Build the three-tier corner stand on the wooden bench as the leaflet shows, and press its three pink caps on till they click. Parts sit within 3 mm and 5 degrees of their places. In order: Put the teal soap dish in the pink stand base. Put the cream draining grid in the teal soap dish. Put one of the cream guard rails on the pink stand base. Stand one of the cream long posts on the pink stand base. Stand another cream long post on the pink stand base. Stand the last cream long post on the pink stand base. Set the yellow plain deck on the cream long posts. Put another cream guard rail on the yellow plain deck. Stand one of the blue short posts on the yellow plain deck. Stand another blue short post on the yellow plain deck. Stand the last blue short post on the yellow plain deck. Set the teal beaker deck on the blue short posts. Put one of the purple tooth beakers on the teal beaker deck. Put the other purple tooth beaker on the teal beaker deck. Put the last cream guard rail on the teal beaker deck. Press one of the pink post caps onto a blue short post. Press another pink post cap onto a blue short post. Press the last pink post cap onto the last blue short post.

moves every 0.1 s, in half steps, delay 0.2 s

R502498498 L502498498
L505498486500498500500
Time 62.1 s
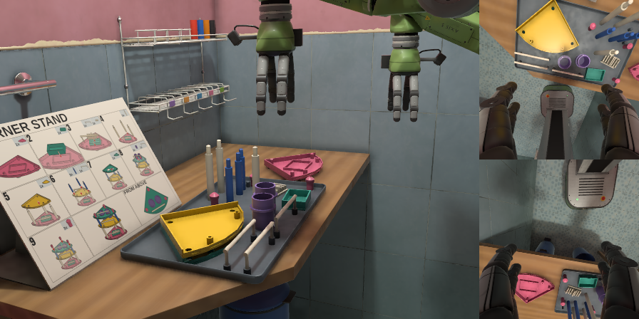C516 R598552527500600500478500402126t518426647i518574647m482574647r482426647e658513484 L517536469500600500522500598126t518574647i518426647m482426647r482574647e580488426

L512498467500494500500
L521498439500490500500
L529498414500486500500
L535500398500482500500
L536500392500480498500
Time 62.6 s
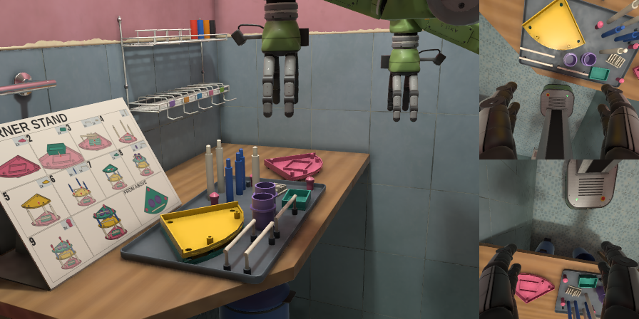C516 R598553527500600500478500402126t518426647i518574647m482574647r482426647e658513484 L520535461500600500517500599126t518574647i518426647m482426647r482574647e583491422

L536500392498482498500e549502439
L536500392498482498500e553492441
L536502394498480498500e555488445
L536502392498480498500
L536500392498480498500
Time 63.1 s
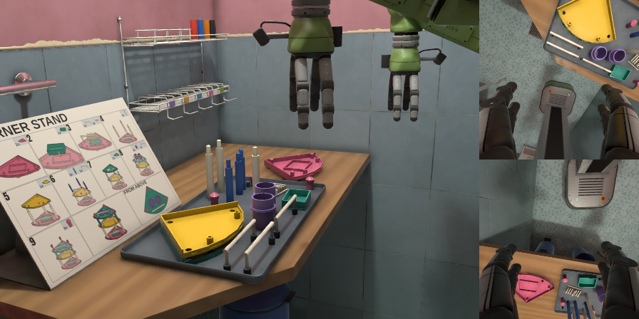C516 R598552527500600500478500402126t518426647i518574647m482574647r482426647e658513484 L529535434499600501500499600126t518574647i518426647m482426647r482574647e596495406

L536500392498480498500
L536500392498482498500
L536500392498482498500
L536500394498480498500e539506472
L536502394498480498500e533512476
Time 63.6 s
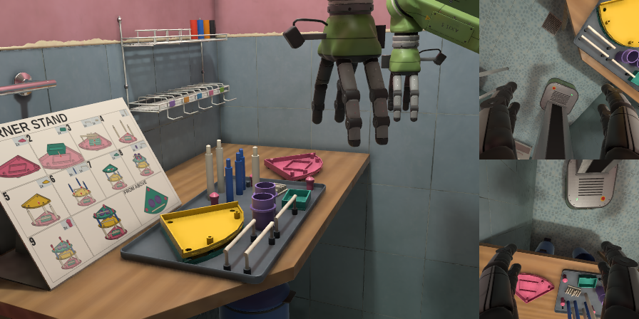C516 R598552527500600500478500402126t518426647i518574647m482574647r482426647e658513484 L538535407499600501483499599126t518574647i518426647m482426647r482574647e609496394

L536500392498480498500e531510478
L536500392500480498500
L538500392498480498500
L538500392498482500500
L538500392498482500500
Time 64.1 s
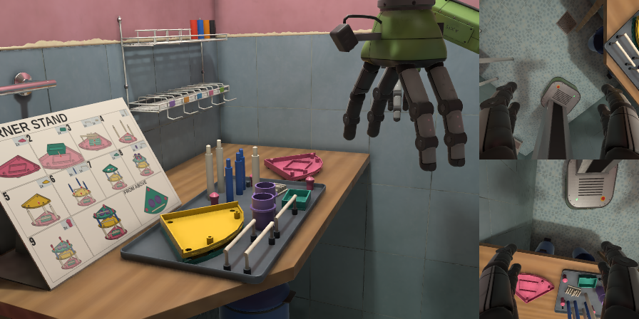C516 R598552527500600500478500402126t518426647i518574647m482574647r482426647e658513484 L546535382500600501468499595126t518574647i518426647m482426647r482574647e619498388

L536500394498480498500e503502484
L534500396498480498500e497502482
L535500398498482498500e495500480
L529500414498486500500
R502500500 L523500439498490500500
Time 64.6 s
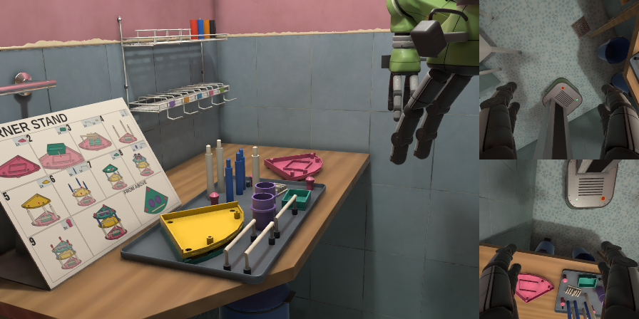C516 R598552527500600500478500402126t518426647i518574647m482574647r482426647e658514484 L556536352500600501451499587126t518574647i518426647m482426647r482574647e622498384

L514498463498494500500
hold
hold
hold
L502500500
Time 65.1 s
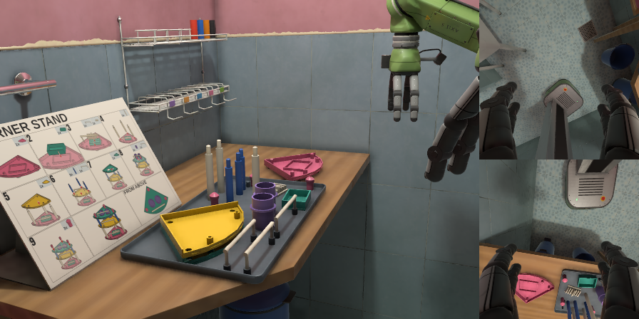C516 R598552527500600500478500402126t518426647i518574647m482574647r482426647e658514484 L560536341500600501445499584126t518574647i518426647m482426647r482574647e621497381

hold
hold
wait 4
B501501498
B506506492
B515513483
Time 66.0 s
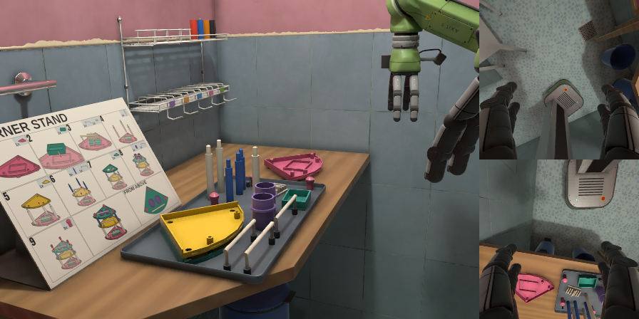C516 R598552527500600500478500402126t518426647i518574647m482574647r482426647e658514484 L559536341500600500445500584126t518574647i518426647m482426647r482574647e621497381

B525521472
B534528462
B541534453
B547538447
B551541442
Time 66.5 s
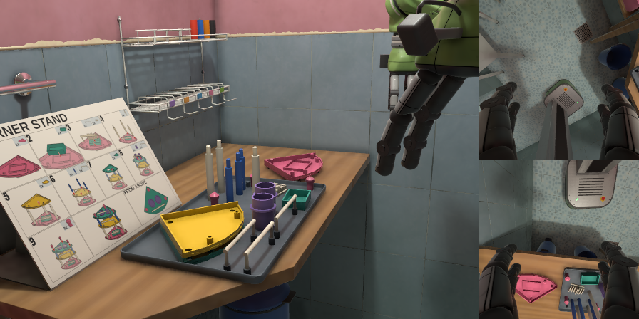C516 R596552526499600500471500404126t518426647i518574647m482574647r482426647e651514479 L544535344499600500452500588126t518574647i518426647m482426647r482574647e606498379

B553543439
B553543438
B552542440
B550540443
B545537449
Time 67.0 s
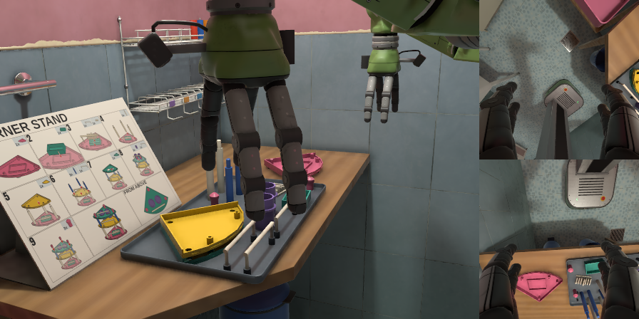C516 R584552525500600500452500412126t518426647i518574647m482574647r482426647e630514468 L496536357500600500471500596126t518574647i518426647m482426647r482574647e566497378

B538532456
B530525465
B522518475
B512511486
hold
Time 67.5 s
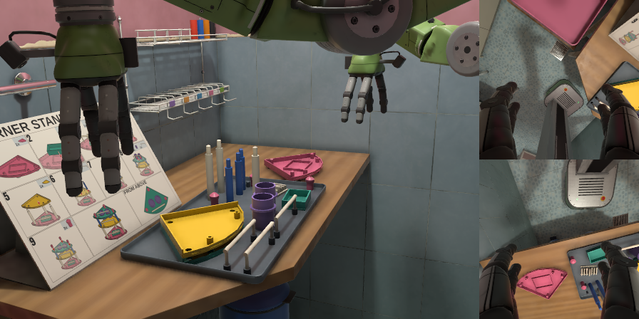C516 R575552526501600500438500422126t518426647i518574647m482574647r482426647e611514461 L458536376500600500488500599126t518574647i518426647m482426647r482574647e533497385

hold
hold
hold
hold
hold
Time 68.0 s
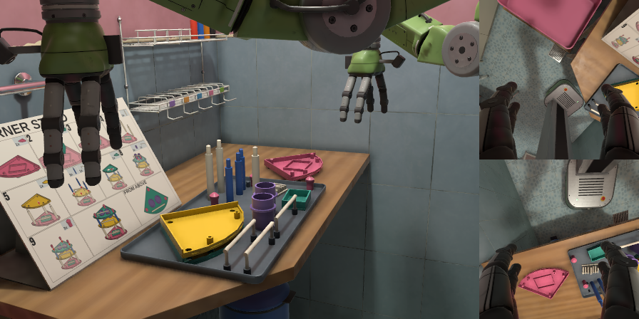C516 R575552526500600500436500424126t518426647i518574647m482574647r482426647e608514461 L455536379500600500490500600126t518574647i518426647m482426647r482574647e528497386

hold
hold
hold
hold
hold
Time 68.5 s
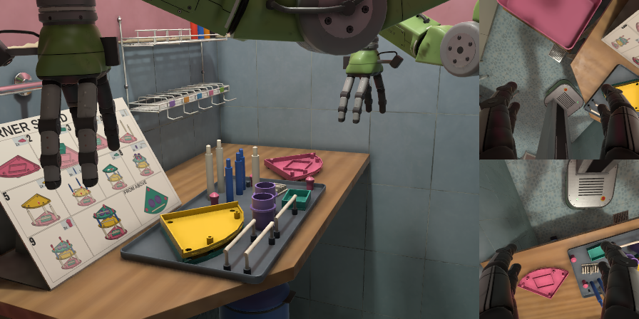C516 R574552526500600500436500423126t518426647i518574647m482574647r482426647e608514461 L454536379500600500490500600126t518574647i518426647m482426647r482574647e527497386

R500508500e500508500 L500508500e500508500
R500522500e500524500 L500524500e500524500
R500540500e500540500 L500540500e500540500
R502552500e500550500 L502550500e500550500
R502558500e500554498 L502556500e502554500
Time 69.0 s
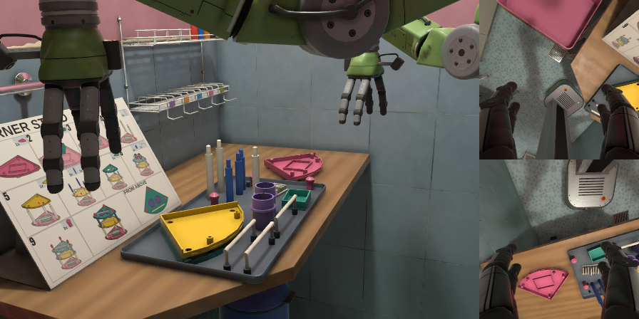C516 R575554526500600500436500423126t518426647i518574647m482574647r482426647e608516461 L455537379500600500490500600126t518574647i518426647m482426647r482574647e527500386

R502554500e500552498 L502552500e500552500
R502548498e500548500 L502546498e500548500
R502540498e500544500 L502540498e500544500
R502530500e498538502 L502530498e498536498
L502514500
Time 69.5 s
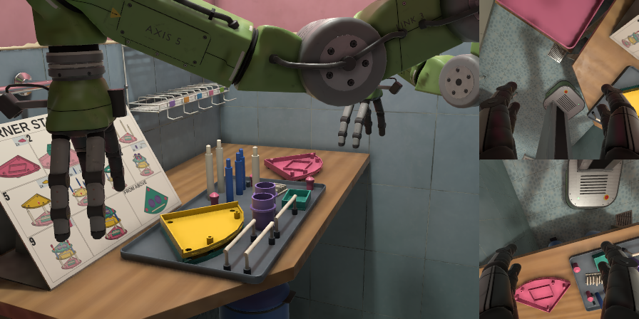C516 R575568526500600500436500423126t518426647i518574647m482574647r482426647e608529461 L455552379500600500490500600126t518574647i518426647m482426647r482574647e528513386

hold
hold
hold
hold
R500500498t500503500i500498500m500498500r500502500
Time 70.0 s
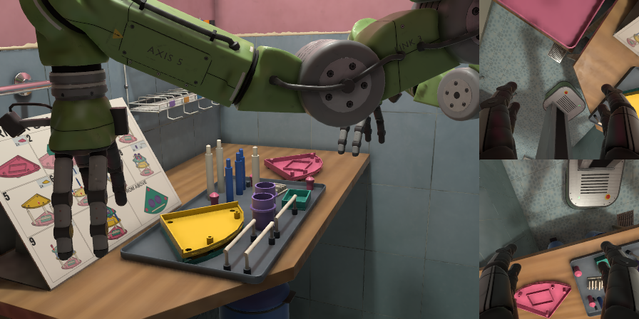C516 R575572526500600500436500423126t518426647i518574647m482574647r482426647e608534461 L455556379500600500490500600126t518574647i518426647m482426647r482574647e527517386

Rt500508500i500492500m500492500r500508500
R498502498t500512500i500488500m500488500r500512500
R498502498500498500500t500511500i500489500m500489500r500511500
R496502498t500508500i500489500m500489500r500511500
R496500498t500506500i500489500m500489500r500511500
R496500498t500504500i500489500m500489500r500511500
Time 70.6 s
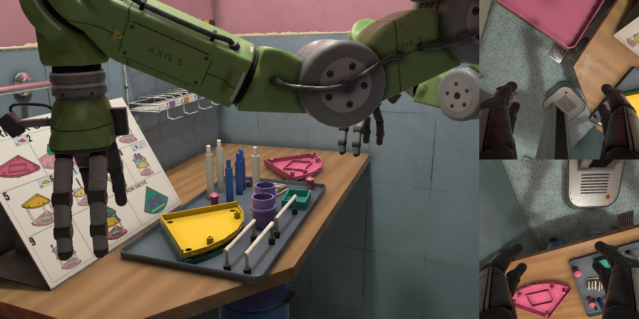C516 R574573526500600500436500423109t518438647i518562647m482562647r482438647e608534461 L455556379500600500490500600126t518574647i518426647m482426647r482574647e527517386

R494502498500498500500t500505500i500489500m500489500r500511500
R494502498t500507500i500489500m500489500r500511500
R494502498500498500500t500508500i500489500m500489500r500511500
R494502498500498502500t500509500i500489500m500489500r500511500
R492504496t500509500i500489500m500489500r500511500
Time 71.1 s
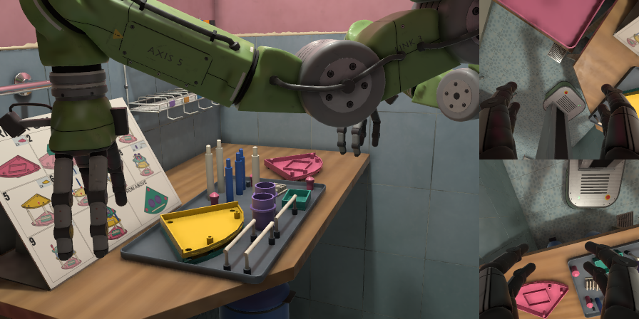C516 R572573526501600500437500422084t518446647i518547647m482547647r482453647e608534462 L455556379500600500490500600126t518574647i518426647m482426647r482574647e527517386

R492502496500496500500t500509500i500488500m500488500r500512500
R492502496t500508500i500488500m500488500r500512500
R490502499500496500500t500510500i500487500m500487500r500513500
R488504499t500512499i500487499m500487499r500513499
R488504497500496500500t500512500i500488500m500488500r500512500
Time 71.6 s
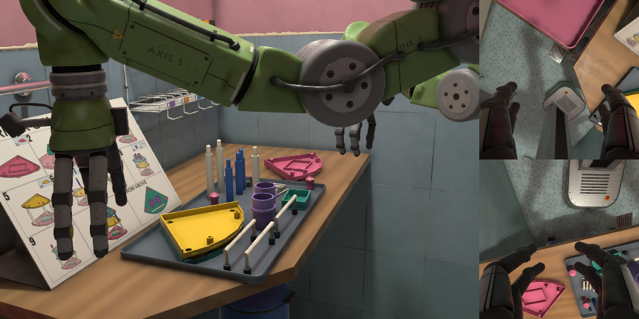C516 R570574525500600500439500421055t518460647i518531647m482531647r482469647e607534462 L455556379500600500490500600126t518574647i518426647m482426647r482574647e527517386

R488506497500496500500t500513500i500494500m500494500r500506500
R486506497500494502500t500512500i500495500m500495500r500505500
R484504497500494502500t500504499i500497499m500497499r500503499
R482504495500494500500t500506498i500487496m500487496r500513496
R482506495500494500500t500502500i500499500m500499500r500501500
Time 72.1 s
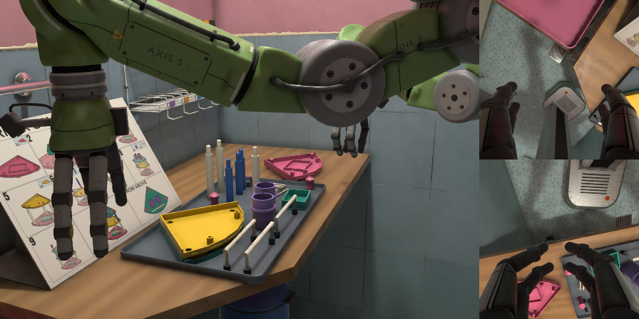C516 R566575525500600500442500419023t518478647i518517647m482517647r482483647e607535463 L455556379500600500490500600126t518574647i518426647m482426647r482574647e527517386

R480508495500494500500t500503501
R478508495500494502500t500503501
R474508495500494502500t500504499i500495498m500495498r500505498
R474508493500492500500t500502500i500501500m500501500r500499500
R472508494500492500500i500502500m500502500r500498500
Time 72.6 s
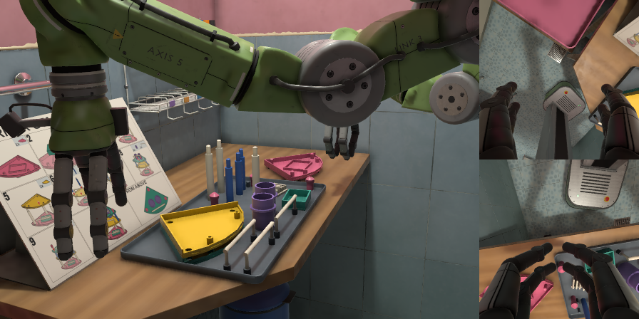C516 R560577524500600500446500416014t518483647i518514646m482514646r482486646e605536465 L455556379500600500490500600126t518574647i518426647m482426647r482574647e527517386

R470510494500490500500
R468510494500490502500
R468512492500490502500
R464512492500490502500
R462514492500488500500
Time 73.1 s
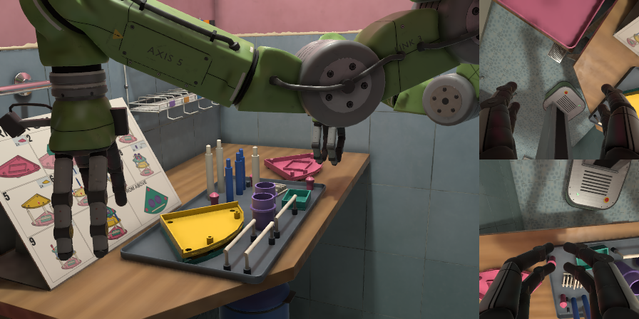C516 R552580522501600500453500412014t518485647i518515646m482515646r482485646e603537468 L455556379500600500490500600126t518574647i518426647m482426647r482574647e527517386

R458514492500488500500
R455516490500488502500
R453518490500486502500
R455520490500486502500
R470522494500490502500
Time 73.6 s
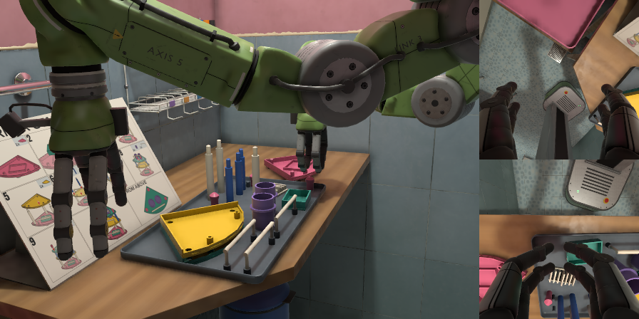C516 R541584520501600500462500407014t518485647i518515646m482515646r482485646e598538471 L455556379500600500490500600126t518574647i518426647m482426647r482574647e527517386

R486522497
R496514498
R500504498502500500500
hold
hold
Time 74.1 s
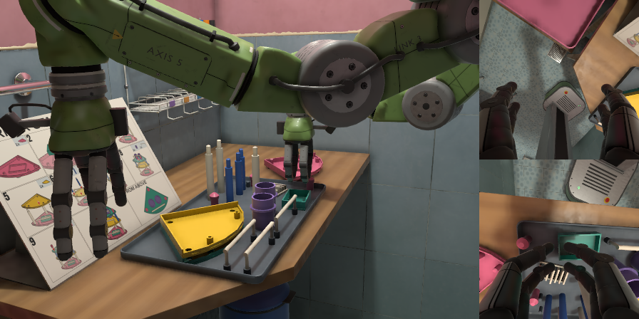C516 R534589519500600499469500405014t518485647i518515646m482515646r482485646e594539473 L455556379500600500490500600126t518574647i518426647m482426647r482574647e528517386

hold
hold
R504504500498500502500
R504512500
R504520500
R502524500
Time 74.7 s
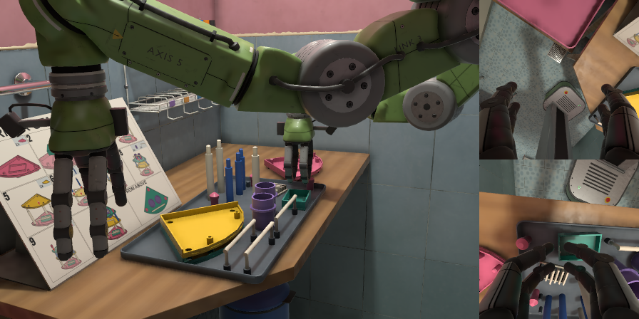C516 R534590519500600500469500405014t518485647i518515646m482515646r482485646e595540472 L455556379500600500490500600126t518574647i518426647m482426647r482574647e528517386

R502526500
R502524500
R502520500
R502514500
R502510498
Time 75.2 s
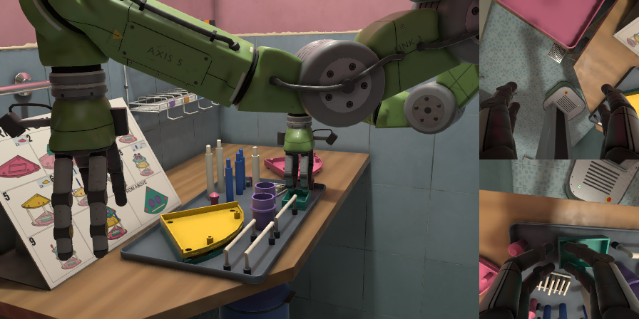C516 R534596519500600499469499405014t518485647i518515646m482515646r482485646e595541472 L455556379500600500490500600126t518574647i518426647m482426647r482574647e528517386

hold
Ri500500501
Rm500501501
Rt500503500i500499501m500499501r500502500
Rt500505500i500495500m500496501r500504500
Rt500505500i500495500
Rt500505500i500494500m500495500r500504500
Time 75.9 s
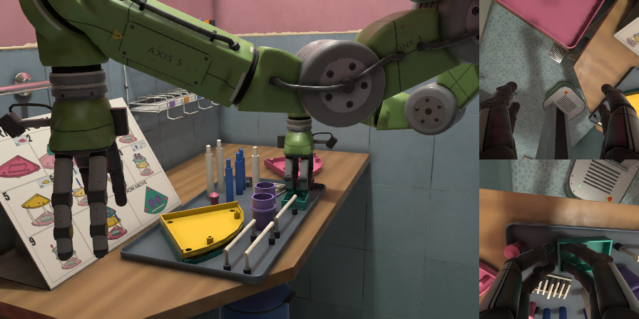C516 R534598519500600499469499405012t518486647i518514647m482514647r482486646e595542472 L455556379500600500490500600126t518574647i518426647m482426647r482574647e528517386

Rt500501500i500494500m500494500r500504501
Ri500494499m500494499r500504500
Rt500500499i500493499m500493499r500501500
Rt500511495i500486493m500487493r500513493
Rt500521489i500474485m500475485r500526485
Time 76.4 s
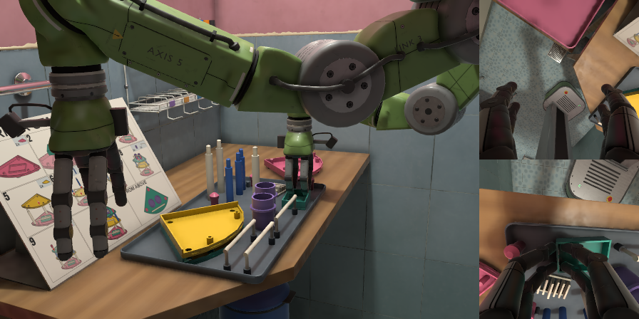C516 R534598519500600500469499405004t518489647i518509648m482509647r482490647e595542472 L455556379500600500490500600126t518574647i518426647m482426647r482574647e528517386

Rt500527484i500467477m500468477r500535476
R502496500t500525485i500469478m500469479r500533478
R502494500t500524486r500532479
R502490500m500470480
R502480500i500469479
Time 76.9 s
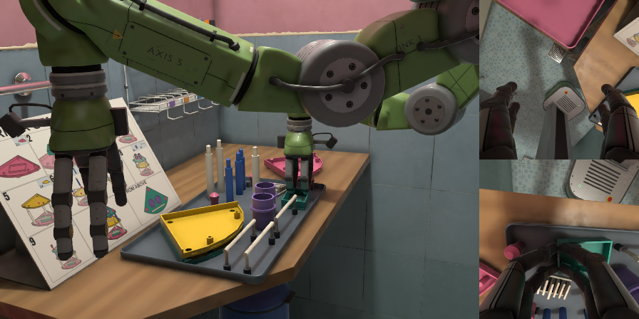C516 R534598519500600500469500405000t518493645i518505646m482505645r482493645e595542472 L455556379500600500490500600126t518574647i518426647m482426647r482574647e528517386

R502470500
R502466500
R502468500
R502478498
hold
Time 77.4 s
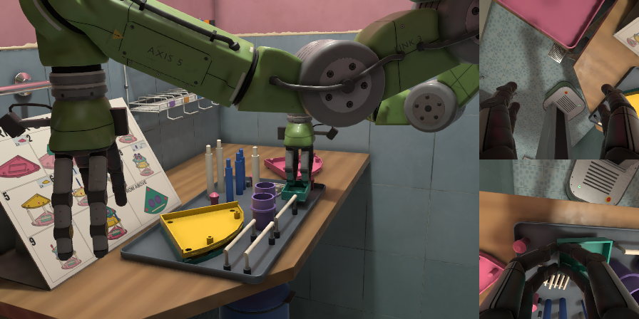C516 R534592519500600500469500405000t518493645i518505646m482505645r482493645e595540472 L455556379500600500490500600126t518574647i518426647m482426647r482574647e528517386

hold
hold
R503488510
R505476522
R508470542500502500500
R511470559500504500500
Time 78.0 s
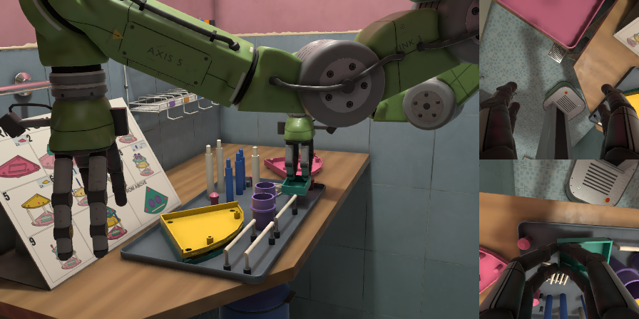C516 R535588520500600500469500405000t518493645i518505646m482505645r482493645e595539473 L455556379500600500490500600126t518574647i518426647m482426647r482574647e528517386

R515468583500504500500
R517470597500506500500
R520480607500506498500
R522490609500506498500
R522500611500506500500
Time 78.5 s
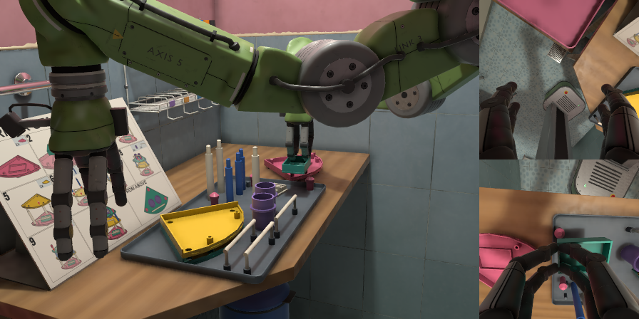C516 R538581539500600499466499406000t518493645i518505646m482505645r482493645e589535482 L455556379500600500490500600126t518574647i518426647m482426647r482574647e528517386

R520508609502506500500
R520514609502506500500
R520516607502506500500
R519518599502506500500
R517518589
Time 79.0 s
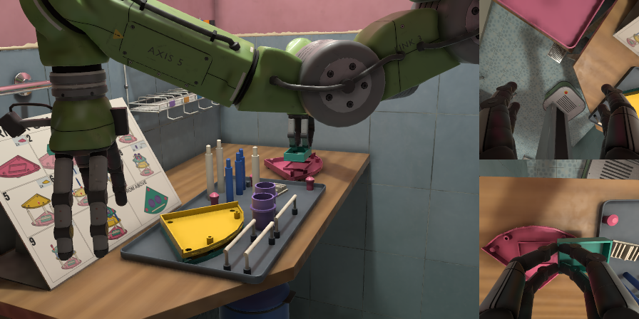C516 R543583568501600497461498408000t518493645i518505646m482505645r482493645e583529502 L455556379500600500490500600126t518574647i518426647m482426647r482574647e528517386

R512518573502504500500
R509518558
R506522534504502500500
R503524514
R502518502
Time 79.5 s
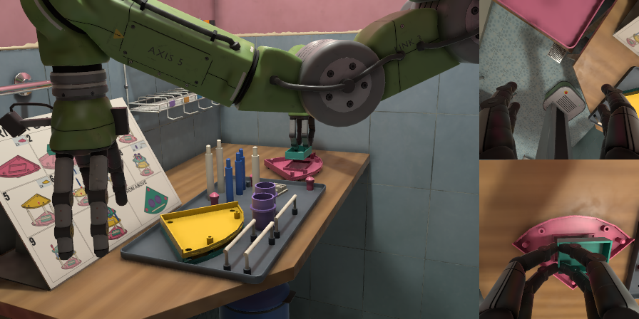C516 R546588588501600496458497409000t518493645i518505646m482505645r482493645e579519520 L455556379500600500490500600126t518574647i518426647m482426647r482574647e528517386

hold
hold
hold
hold
hold
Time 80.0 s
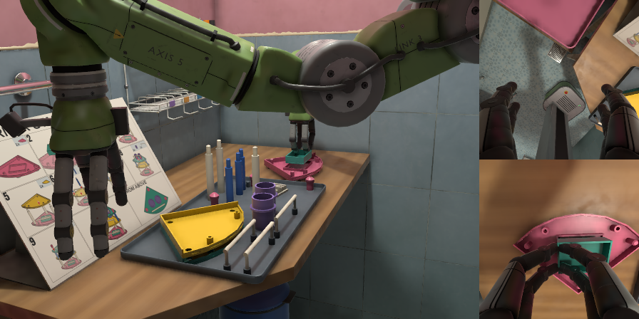C516 R546591589501600498458499409000t518493645i518505646m482505645r482493645e579518521 L455556379500600500490500600126t518574647i518426647m482426647r482574647e528517386

R500496496
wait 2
R502498498
hold
R502498498500500502500
R500502498498500508500
R500506496495500516500
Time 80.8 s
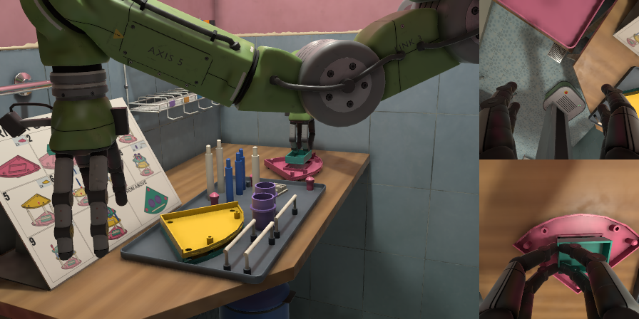C516 R546591589501600498458499409000t518493645i518505646m482505645r482493645e579519521 L455556379500600500490500600126t518574647i518426647m482426647r482574647e528517386

R502510498495500518500
R504510500497500516500
R504508498
R504506498500500504500
R504504498
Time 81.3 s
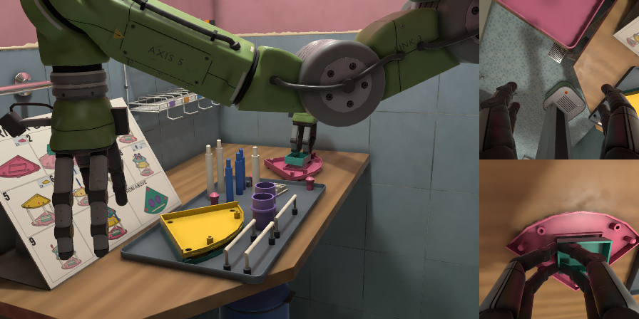C516 R546593589489599495458491410000t518493645i518505646m482505645r482493645e582520521 L455556379500600500490500600126t518574647i518426647m482426647r482574647e528517386

R508502500
R504502500502500494500
R500502498501500488500
R496504496503500484500
R496504496503500486500
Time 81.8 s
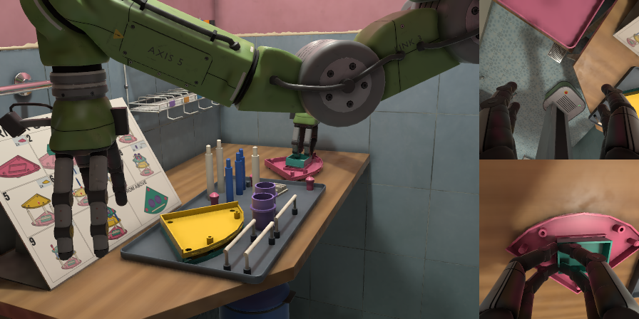C516 R546594589490599496458492410000t518493645i518505646m482505645r482493645e583521521 L455556379500600500490500600126t518574647i518426647m482426647r482574647e528517386

R496504496501500490500
R496504498502500494500
R500502498502500496500i500468478m500471481r500532479
hold
hold
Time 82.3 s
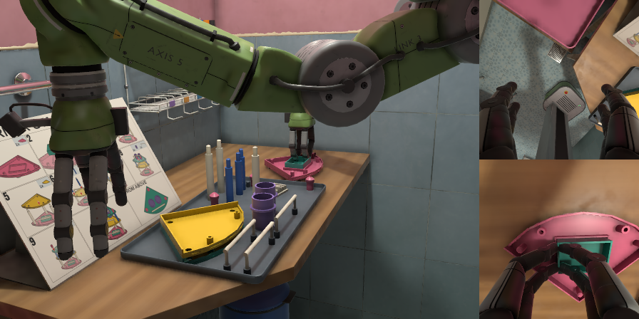C516 R546596589500600497458497409000t518493645i518505646m482505645r482493645e578518522 L455556379500600500490500600126t518574647i518426647m482426647r482574647e528517386

hold
Rt500512494i500483491m500484492r500518491
Rt500501500i500499500m500499500r500501500
Rt500499500i500501500m500501500r500499500
Rt500498500i500501500m500501500r500498500
Rt500498499i500501499m500502499
Rt500498500i500502500m500502500r500498500
Rt500494500i500509500m500508500r500494500
Rt500495501i500511501m500510502r500493501
Ri500511501m500511502r500496501
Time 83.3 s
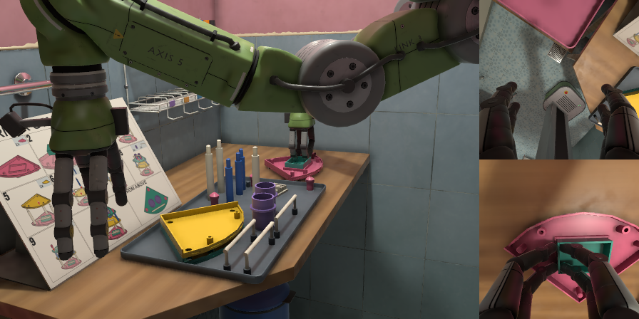C516 R546596589501600497458498409003t518489646i518508646m482508645r482490645e578518522 L455556379500600500490500600126t518574647i518426647m482426647r482574647e528517386

Ri500510501m500510502r500498501
R500496496
R500488496t500499500i500506501m500506501
R500478496i500504501
R500470498i500502501m500503501
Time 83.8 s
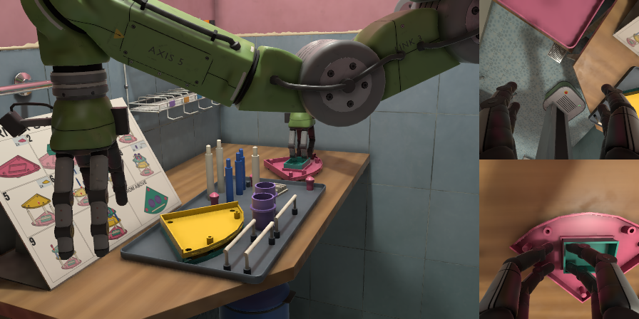C516 R546596589501600497458498409018t518485646i518519646m482518646r482484646e578518522 L455556379500600500490500600126t518574647i518426647m482426647r482574647e528517386

R502466496i500500501m500501501
R502464498i500499500m500500501
R502472498i500497500m500498500
Ri500497500m500497500
Ri500496500m500497500
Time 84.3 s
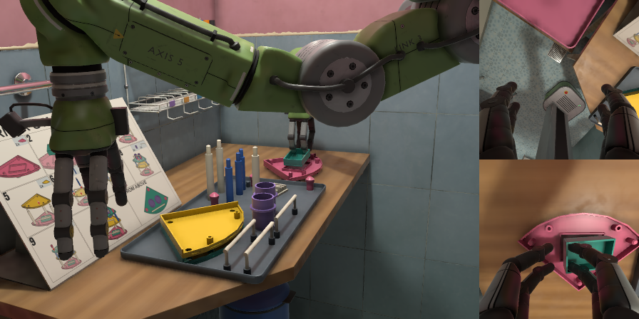C516 R546589588501600498458498409021t518484646i518521647m482521648r482484646e579518521 L455556379500600500490500600126t518574647i518426647m482426647r482574647e528517386

Rm500497499
Ri500497499m500497499
hold
Ri500498499
Rm500499500
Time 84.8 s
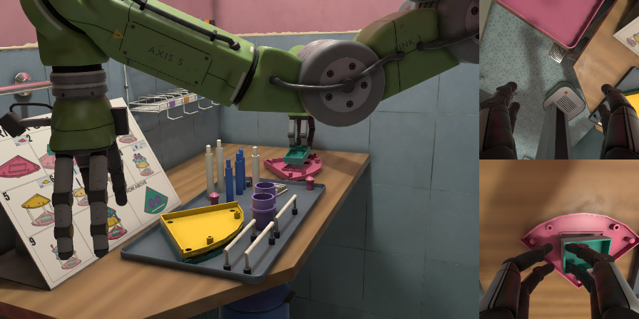C516 R546588589501600498458498409016t518484646i518516647m482516647r482484646e579518521 L455556379500600500490500600126t518574647i518426647m482426647r482574647e528517386

hold
R504496506t500494500i500506500m500506500r500494500
R511496517500502500500t500488500i500514500m500514500r500488500
R518496529500504500500t500484500i500522500m500522500r500483500
R524498535t500482500i500527499m500527499r500481500e502474534
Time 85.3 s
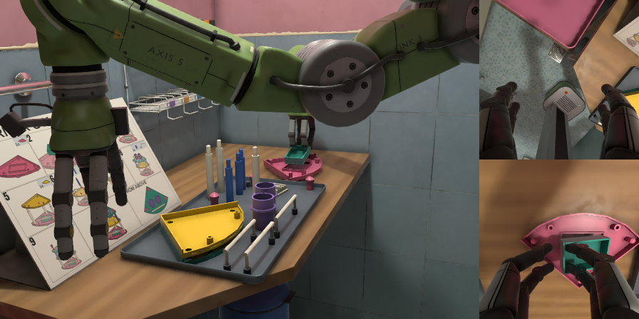C516 R546587589501600498458498409020t518481646i518517646m482517646r482482647e579518521 L455556379500600500490500600126t518574647i518426647m482426647r482574647e528517386

R522496535t500482500i500530497m500530497r500481500
R518496529t500482500i500531496m500531495r500481500
R511496519t500482500i500531495m500531494r500481500
R506498506t500482500i500529494m500529494r500481500
Rt500485500i500524495m500525495r500483500
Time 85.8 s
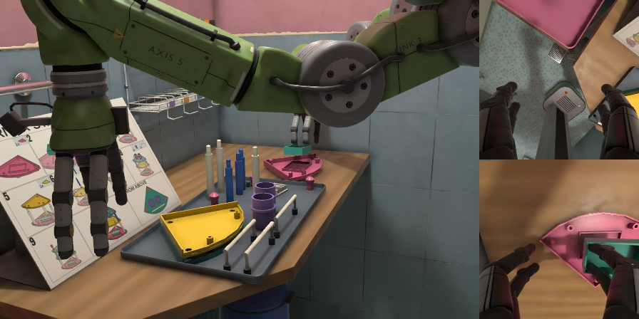C516 R551587598501600497456498410087t518454647i518557644m482556644r482455647e579511529 L455555379500600500490500600126t518574647i518426647m482426647r482574647e528518386

Rt500489500
Ri500506500m500506500
Rt500498500i500497503m500497503
Ri500492505m500491505
Ri500488506m500488506
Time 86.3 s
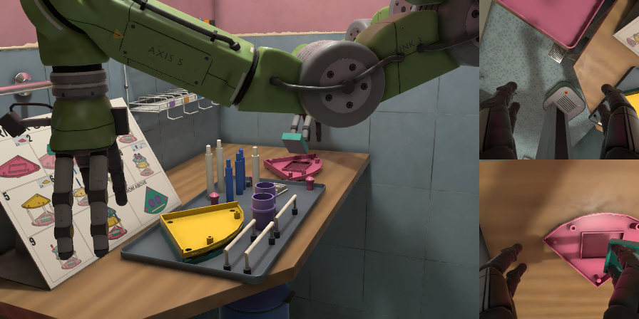C516 R551587599501600497456498410126t518435647i518585639m482585639r482436647e579509530 L455556379500600500490500600126t518574647i518426647m482426647r482574647e528518386

Ri500487505m500487505
Ri500488504m500488504
Ri500490502m500490503
Ri500492501m500492502
hold
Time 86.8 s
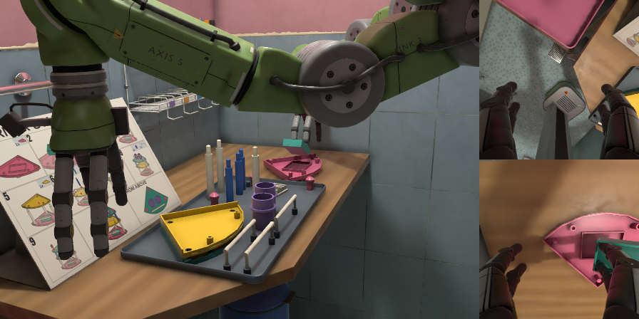C516 R551587599501600497456498410117t518435647i518568646m482568646r482436647e579509530 L455556379500600500490500600126t518574647i518426647m482426647r482574647e528518386

Ri500497500m500497500
hold
hold
Ri500501500m500501499
Rm500502499
